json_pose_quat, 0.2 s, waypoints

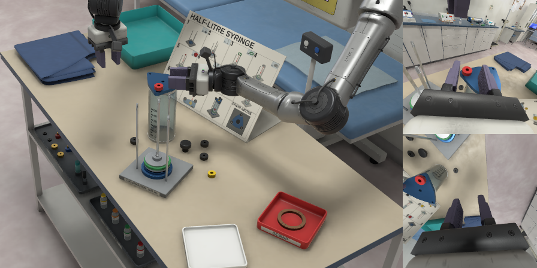R 614 -237 323, 0 0 -100, 99 -15 0, 33. L 449 -151 250, 72 -69 -5, -69 -72 0, 39. Base. Camera 1433 1037 1191, -55 -59 -59, -76 65 6
{"right": {"position": [0.614, -0.237, 0.323], "rotation": [0.000, -0.760, -0.650, 0.000], "gripper": 0.033}, "left": {"position": [0.449, -0.151, 0.250], "rotation": [0.258, 0.672, -0.272, 0.638], "gripper": 0.039}, "base": [0.000, 0.000, 0.000]}

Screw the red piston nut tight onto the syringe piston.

{"left": {"position": [0.462, -0.161, 0.245]}}
